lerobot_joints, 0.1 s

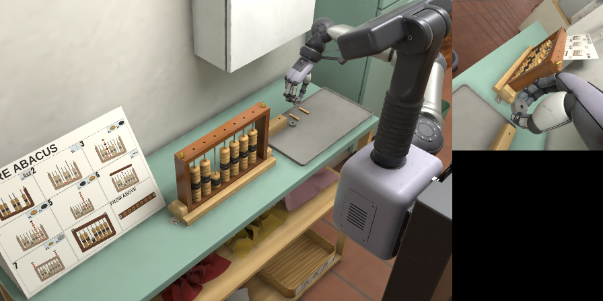R joints 109 69 74 88 -49 -79 -72, 471 -254 184, 0 0 -100, 6 100 0, 18, tips 13 25 104, 20 56 105, 6 55 105, -8 36 47. Torso joints 721. Base. Camera -277 762 1086, 54 -52 -66, -70 -71 0
{"j1.pos": 108.8, "j2.pos": 69.5, "j3.pos": 74.4, "j4.pos": 88.0, "j5.pos": -49.0, "j6.pos": -79.2, "j7.pos": -71.5, "grip.pos": 23, "thumb_x.pos": 12.8, "thumb_y.pos": 24.7, "thumb_z.pos": 103.9, "index_x.pos": 19.8, "index_y.pos": 56.0, "index_z.pos": 105.2, "middle_x.pos": 5.5, "middle_y.pos": 55.4, "middle_z.pos": 105.0, "ring_x.pos": -8.3, "ring_y.pos": 35.9, "ring_z.pos": 47.0, "t1.pos": 721.1, "forward.pos": 0.0, "left.pos": 0.0, "turn_left.pos": 0.0}

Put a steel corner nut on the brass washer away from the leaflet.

{"j1.pos": 111.2, "j2.pos": 59.9, "j3.pos": 76.4, "j4.pos": 84.8, "j5.pos": -44.8, "j6.pos": -84.4, "j7.pos": -72.9, "grip.pos": 5, "thumb_x.pos": 13.7, "thumb_y.pos": 32.7, "thumb_z.pos": 101.9, "index_x.pos": 19.2, "index_y.pos": 52.3, "index_z.pos": 104.3, "middle_x.pos": 5.5, "middle_y.pos": 50.5, "middle_z.pos": 103.1, "ring_x.pos": -8.3, "ring_y.pos": 35.5, "ring_z.pos": 47.3, "t1.pos": 721.1, "forward.pos": 0.1, "left.pos": 0.0, "turn_left.pos": 0.0}
